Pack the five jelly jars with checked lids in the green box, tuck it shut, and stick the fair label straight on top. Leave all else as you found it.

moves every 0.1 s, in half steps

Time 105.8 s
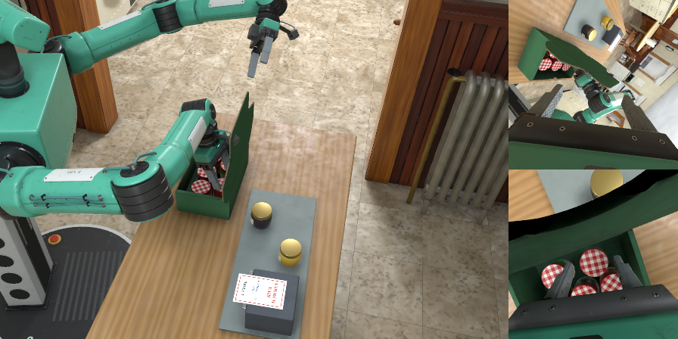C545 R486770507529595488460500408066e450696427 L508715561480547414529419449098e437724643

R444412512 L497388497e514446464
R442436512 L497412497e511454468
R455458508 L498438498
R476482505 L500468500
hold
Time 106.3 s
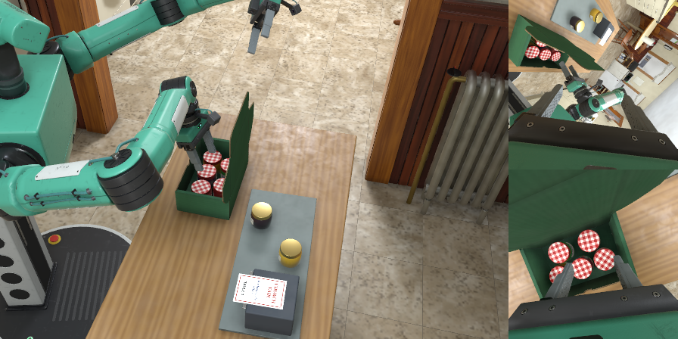C545 R475758510529595488460500408066e445688427 L508698561480547414529419449098e439714637

hold
R498498498
hold
L497498497
L497498497
hold
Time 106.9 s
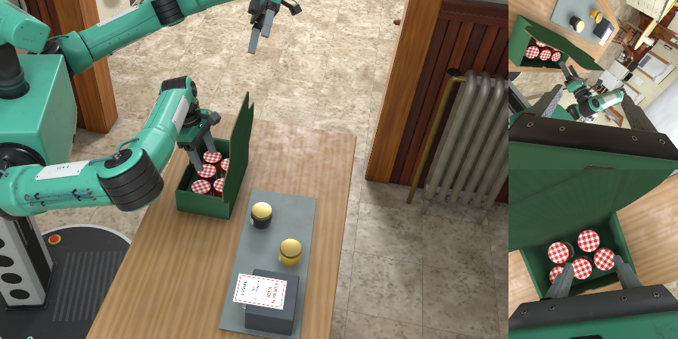C545 R475758510529595488460500408066e445688427 L508698561480547414529419449098e439714637

L497498497
hold
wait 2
B500502495
B502508482
B504517464
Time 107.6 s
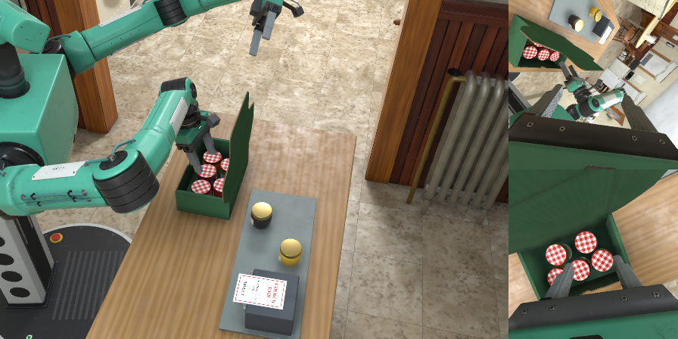C545 R475757507528595487457500410066e443688426 L509698557477547415527419448098e442714636

B505524449
B506528440
B507529438
B507527442
B505522453
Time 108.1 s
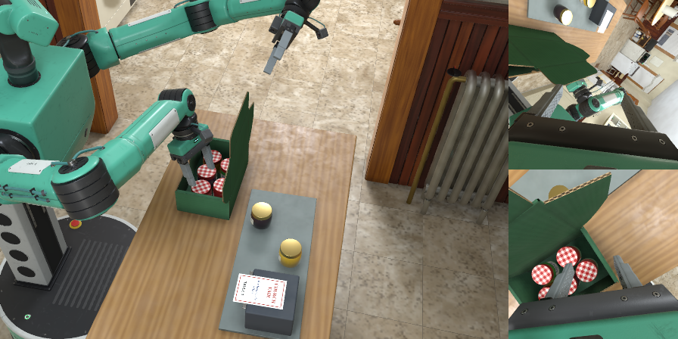C545 R473758494525595481439500421066e425688421 L517698536459547422516419443098e467714627

B503514470
hold
hold
hold
hold
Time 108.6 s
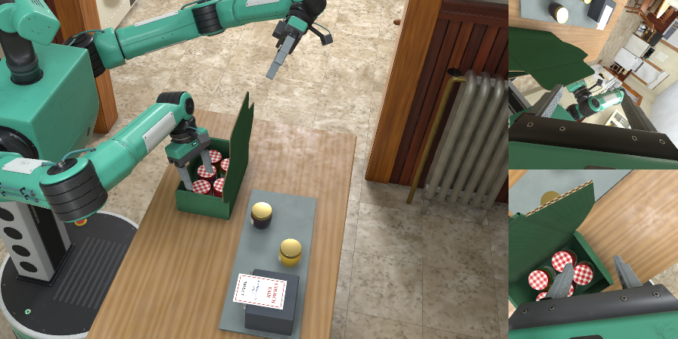C545 R472758492524595480436500423066e420688420 L517698532457547423513419443098e473714624

hold
hold
hold
hold
R492496498508514502500 L477506509503500495500
R488492497518528502500 L456516521508498490500
